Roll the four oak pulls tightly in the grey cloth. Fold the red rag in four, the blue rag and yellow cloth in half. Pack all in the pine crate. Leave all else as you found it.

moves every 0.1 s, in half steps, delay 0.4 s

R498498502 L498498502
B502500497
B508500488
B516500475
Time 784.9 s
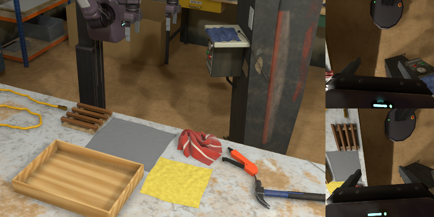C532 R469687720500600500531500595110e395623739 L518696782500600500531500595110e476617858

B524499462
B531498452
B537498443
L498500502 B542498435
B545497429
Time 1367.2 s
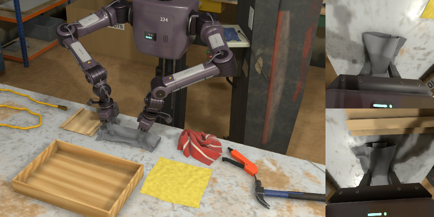C532 R453772636524597492532500595044e394679697 L485772625476597509468500405044e570675627

R500480502 L500480502
R500478502 L500478500
R502478502 L500478500
R502478502 L502478502
R502478502 L502478502
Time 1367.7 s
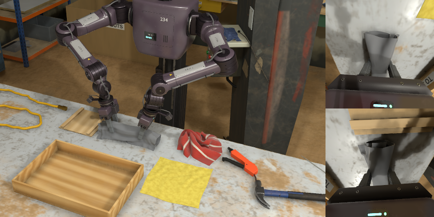C532 R453768636524597492532500595044e394676698 L485768625476597509468500405044e571673627

R500478502 L500478502
R500486502 L500486502
Re502492496
hold
hold
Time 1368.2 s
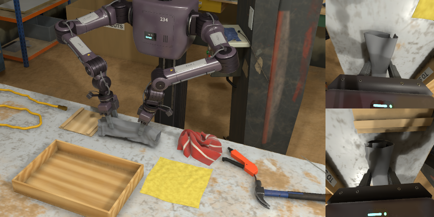C532 R453763636524597492532500595044e393675698 L485763625475597509468500405044e572671627

hold
R500498504
hold
hold
hold
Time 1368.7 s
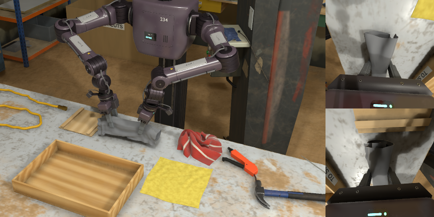C532 R453762636524597492532500595044e393673698 L485762625476597509468500405044e572670627

hold
R500498502502500500500
R500500502515500494500 L500500500513500494500e477498497
R500502500527500491500 L500502500527500491500
R500504498533498488500 L500504498533500488500
R500504498533498488500e546494448 L500504496533498488500
R494504487523500493500 L494504485521500494500
R489506475510502497500e540492459 L489506473510502497500
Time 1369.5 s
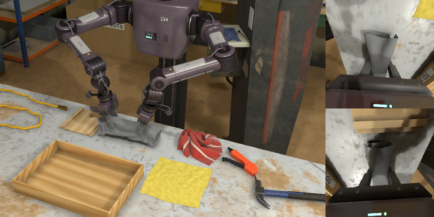C532 R453762636528596502532489594044e396673694 L485762625479596518468511406044e568670626

R489508471504502498500 L486510467504502500500
R486510469502502500500 L484510466502502500500
R486510465 L484510464500502500500
R485510461498502500500 L483510460496502500500
R485508461496502500500 L485508457494502501500
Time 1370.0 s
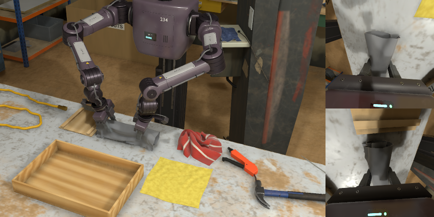C532 R451765630534592519531470590044e406672683 L483765619485592536468530410044e555672626

R485508461492502503500 L483508458494502503500
R486506463489502505500 L483506460489502505500
R486506465485502506500 L483506462483502506500
R488506463481502506500 L485506461479502506500
R486506463479502508500 L485506461479502508500
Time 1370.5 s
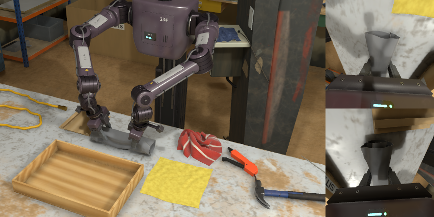C532 R447767620534592517533471590044e414673678 L479767608485593535467528410044e545672627

R486506465475502511500 L485506461477500511500e506498497
R486506467473500509500 L486506465473500511500
R492506481483500506500 L492506481481500508500
R500506496 L497506494
R502506502 L502506500
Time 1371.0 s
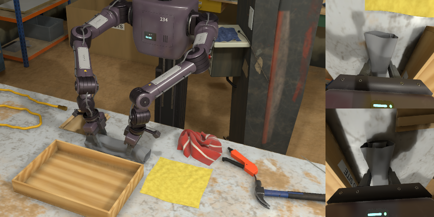C532 R442770608527596498537492593043e413674679 L474770595479596517463508407044e543672627

R500506502 L500506502
R500504502 L500504502
hold
hold
hold
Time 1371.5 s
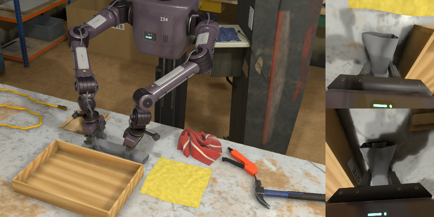C532 R441772605524597491537500593043e411675680 L472772592476597509463500407044e545673627

R502500504500500500504 L502500504500500500504
hold
L500500504
hold
R500500504 L502500502
hold
R500498504500500500509 L502498502500500500509
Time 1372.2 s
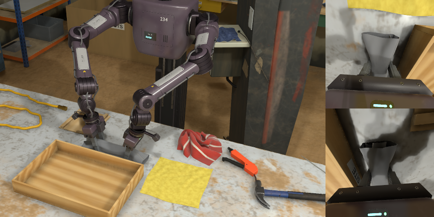C532 R441773605524597491537500593044e412675680 L472773592476597509463500407048e545673627

hold
hold
hold
R500498502500500500509 L502498504500500500509
hold
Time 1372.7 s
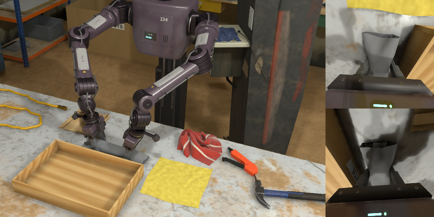C532 R441773605524597491537500593057e412675680 L472773592476597509463500407057e544673627

hold
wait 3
R500482504 L502482502
R497454506 L506454501
R491432509 L512432501
R483426514 L520426500
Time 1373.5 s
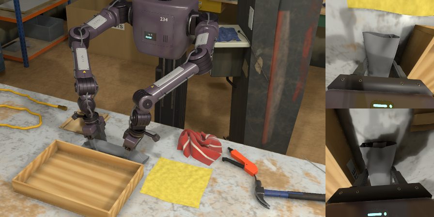C532 R441773605524597491537500593066e412675680 L472773592476597510463500407066e544673627

R487442514 L520442500
R495472507500500500500 L510472501
R500494502
hold
hold
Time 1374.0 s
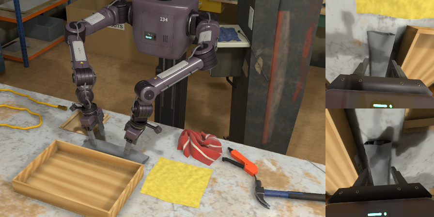C532 R438759607524597490537500593066e405667683 L475759592475596509463499407066e552665625

hold
hold
L503498506
R502498504
hold
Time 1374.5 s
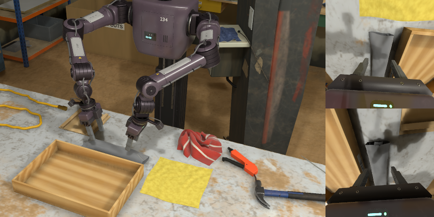C532 R438757607524597491537500593066e405667683 L476757591476597510463500407066e552665625

hold
hold
B499503500
B498510500
R502498504 B496521499
B493533499
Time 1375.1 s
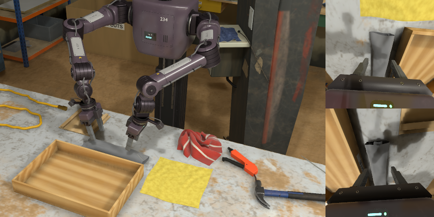C532 R438757607524597491537500593066e405667683 L476757592476597510463500407066e552665625

B490543499
B489551500
B488556499
B487559499
B487560499
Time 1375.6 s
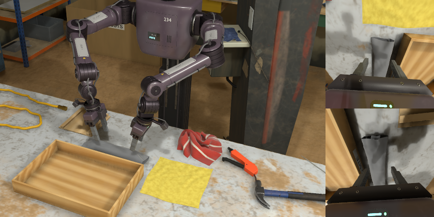C532 R445757606525596491537500593066e413667682 L483757591476597510463500407066e560665624

B488559499
B488556498
B489550499
L498498504 B491543499
B493534500
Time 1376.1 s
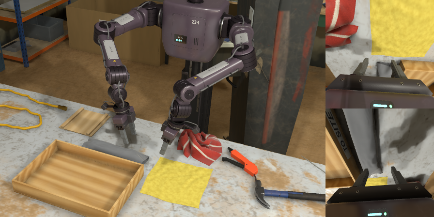C532 R477757601524597491537500593066e444667678 L515757586476597510462500407066e591665619

B495523499
B497512500
hold
hold
hold
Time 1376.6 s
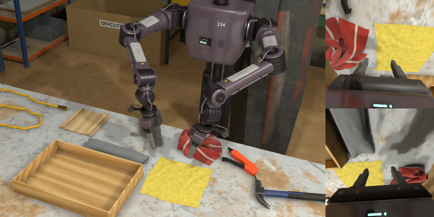C532 R505757597524597491537500593066e473667673 L542757581475596510462500407066e619665614

hold
hold
hold
hold
hold
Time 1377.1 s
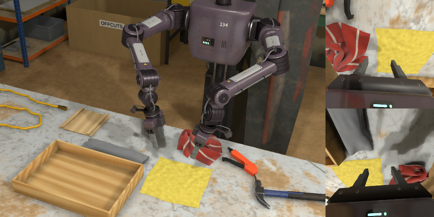C532 R505757597524597490538500593066e473667673 L542757581476597510462500408066e619665614

hold
R509498511500492502460 L505498506498516498460
R518496518498486504460 L509498507494530499460
R520494520499484506460 L509496507494534499460
R518496520501482506500 L509496507494536499500
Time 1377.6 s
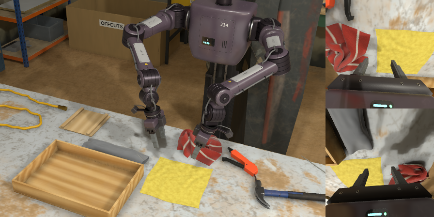C532 R506757597524597490538500593066e473667673 L543757581476597510462500407066e620665614

R520496520501482506470 L509498507494536497473
R520496520501484506500 L511500505494536497500
R520496520501482506500 L509498505494534497500
R520498520499482506500 L509498507494534499500
R520496520499482506500 L509498507494536499500
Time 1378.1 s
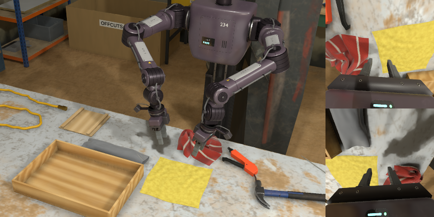C532 R510757600521597493526501597039e473666673 L545757582479597511440497420036e618663614

R520496518501484506500 L511498505494536497500
R520496518501484506500 L509496507494536497500
R518496520499482506500 L509498507494534499500
R518496520499482506500 L509498505494534499500
R520496520501484506500 L511498505494534497500
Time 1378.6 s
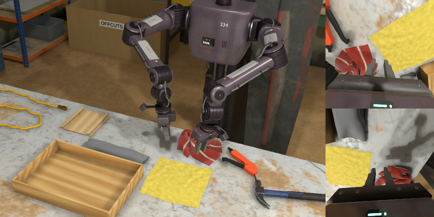C532 R515756605517599496509503600023e474664672 L547757583486598511417494445023e615659614

R520496518501484506500 L509498507494536497500e482484504
R520496518501482506500 L509498505496536498500e484484504
R520496518499482506500 L509498505496534498500
R518496518499482506500 L509498505494534497500
R518496520501484506500 L509498505494536497500
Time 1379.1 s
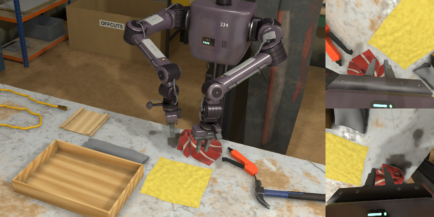C532 R520755609511599498493503600023e476662671 L549757584492599509403494475023e613656615

R520496520501484506500 L509498505494536499500e498504500
R520496518501482506500 L509496505494534499500e500504500
R518496518501482506500 L511498505494534497500e498502500
R520496518498484504500 L508496503494536497500e496502500
R518498518498484504500 L507498505494534499500e498502500
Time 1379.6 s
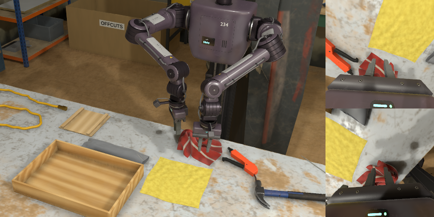C532 R525755614506600499477502597023e478660669 L551757584497600506401496510023e611651615

R510498513500490504500 L504498504496520498500
hold
hold
hold
hold
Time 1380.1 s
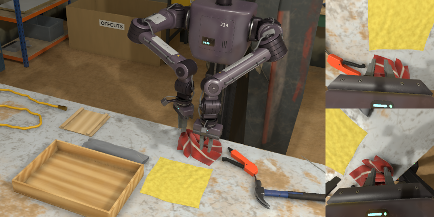C532 R531754618501600499461501592023e481658667 L553756585499600501409499542023e613651615

hold
R502498502
R502498500
hold
hold
hold
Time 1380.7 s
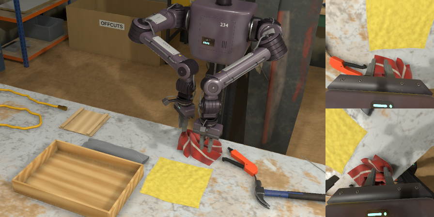C532 R531754619500600500460500592023e482658667 L553756585500600500410500545023e613651615

R509502509500494500500 L503500506500516500500
R518504516500486500500e506496497 L505502507500530500500e502508498
R520506518500484500500e509496495 L507504507500536500500e502510498
R520504516500486500500 L507504507500536500500e502508498
R520506516500486500500 L507504507500536500500e498502500
R522506518500484500500 L505504507500536500500e498504500
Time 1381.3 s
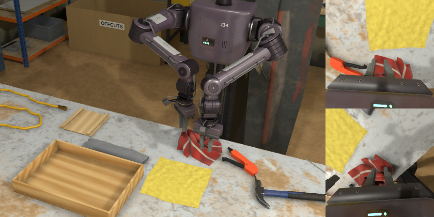C532 R532754619500600500458500591023e482658667 L554757585500600500413500549023e613650615

R522506518500484500500 L505502507500536500500e504512498
R520502516498486500500 L505502507500534500500e504508498
R520504518500486500500 L507504505500534500500e496502500
R520506518500484500500 L505504507500536500500
R520506518500484500500 L505502507500536500500e502506500
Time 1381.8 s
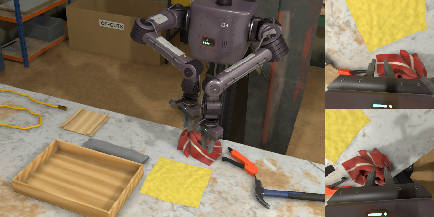C532 R538756623500600500444500583023e485658665 L555758587500600500437500578023e615652615

R520504518500486500500 L505502507500536500500e502510498
R520504516500486500500 L507504507500534500500e498500500
R522506516500484500500 L507502505500534500500e498498500
R520506518500484500500 L505504507500536500500
R520504518500486498500 L505504507500536500500e502512498
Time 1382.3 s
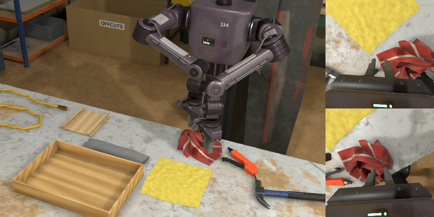C532 R544758628500600500433500574023e487658664 L556759588500600500466500594023e616652615

R520506518500486498500 L505504507500536500500
R520506518500484500500 L507502507500534500500
R520506518500484500500 L505502507500536500500e498502500
R520504516500486500500 L505502507500536500500e502508500
R520504516500486500500 L505504507500534500500e500506500
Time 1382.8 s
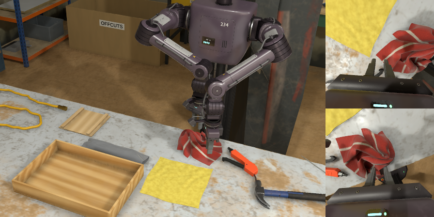C532 R549759631500600500424500565023e490659662 L558761589500600500497500600023e617652614

R520504518500486500500 L505502507500534500500e498500500
R520504518500484500500 L505502507500536500500e502508498
R520506518500484500500 L505504507500536500500e504512498
R520506516498486500500 L505504507500534500500e500504500
R520504516498486500500 L505504507500532500500e496500500
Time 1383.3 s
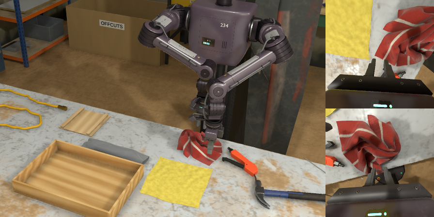C532 R554761635500600500415500553023e493660661 L559762591500600500530500595023e619652614

R511500509 L503500506500520500500
R502500504
hold
L498498502500500500500
hold
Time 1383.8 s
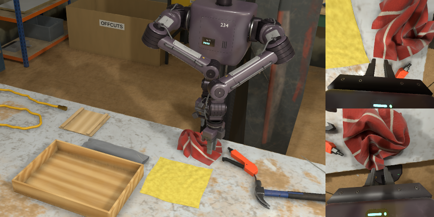C532 R561763639500600500408500540023e498660659 L561763592500600500561500579023e620652614

hold
L500498502
hold
R498498502 L498498500
hold
R498500502
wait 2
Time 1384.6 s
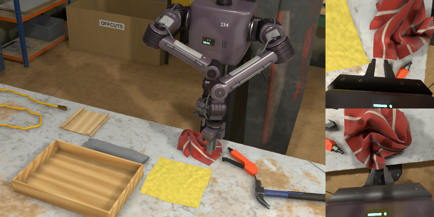C532 R560763639500600500408500540023e498660659 L561763592500600501562500578023e620653614

R503532508 L502536504
R505564509 L504568504
R505564506 L504564504
R500542498 L500538502
R498526500 L500522504
R498516504 L500514504
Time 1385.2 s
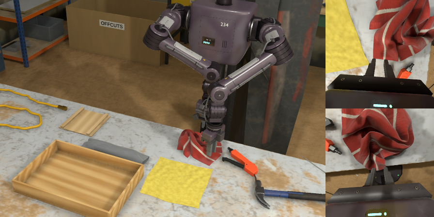C532 R561770640500600500408500540023e499665659 L561771592500600501562499578023e618657614

L500506502
R500502502
L500502502
hold
hold
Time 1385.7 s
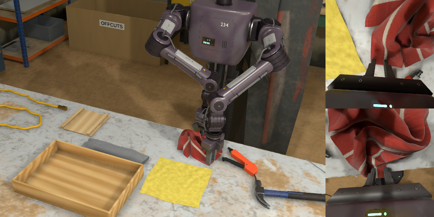C532 R561777640500600499408500540023e501669659 L561777592500600500562500578023e616661614

R500502502502500500496 L500502502500500500496
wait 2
R498502502500500498497
hold
L500502504500500498497
hold
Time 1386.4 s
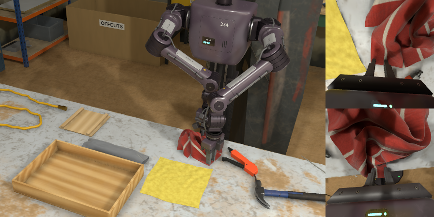C532 R561777640500600500408500540019e501669658 L561777592500600500562500578023e616662614

L500502504500500500500
R500502502500500500496 L500502502500500500496
hold
R498502504500500500497 L502502504500500500497
hold
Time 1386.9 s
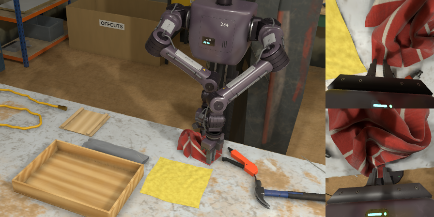C532 R561777640500600500408500540017e501669659 L561777592500600500562500578017e616661614

hold
R500502502500500500497 L500502502500500500497
hold
R498502502500500500497 L500502502500500500497
hold
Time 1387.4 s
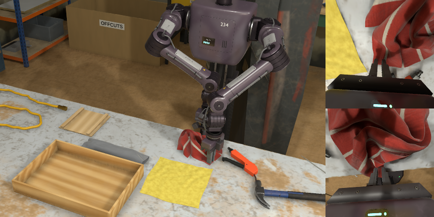C532 R561777640500600500408500540011e501669659 L561777592500600500562500578011e616661614

hold
hold
hold
R498502504500500500506
hold
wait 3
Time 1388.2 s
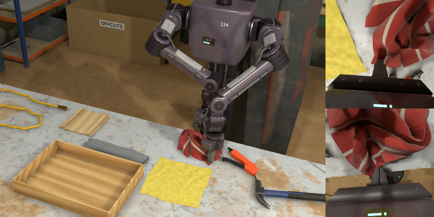C532 R561777640500600499408501539002e501669659 L561777592500600500562500578000e616661614

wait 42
L500492504
L502482504500500498532
L502478504
L503480506
L503488506
L500494504
hold
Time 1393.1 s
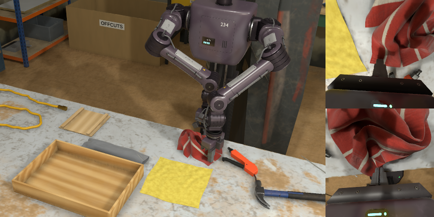C532 R561777640500600499408501539002e501669659 L561776592500600500562500578000e617660614

hold
L498512502
L498522502
L500522504
L500516504
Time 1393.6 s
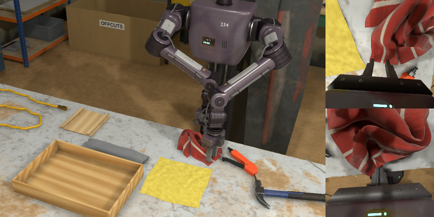C532 R561777640500600499408501539002e501669659 L562773593500600500562500578032e618659614

L500508502
hold
R500502502
R500502502502500500500
hold
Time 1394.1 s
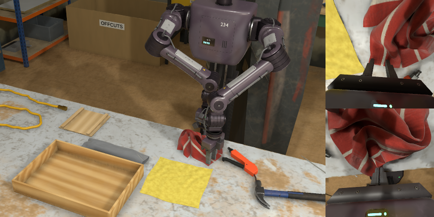C532 R561777640500600499408501539002e501669659 L562777593500600500562500578032e617661614

hold
L502504502500500500496
hold
hold
L502504502500500500497
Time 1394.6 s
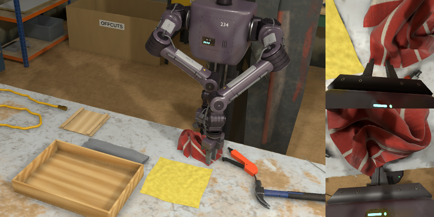C532 R561777640500600500408500539002e501669659 L562777593500600500562500578032e617661614

hold
hold
L502504502500500500497
hold
hold
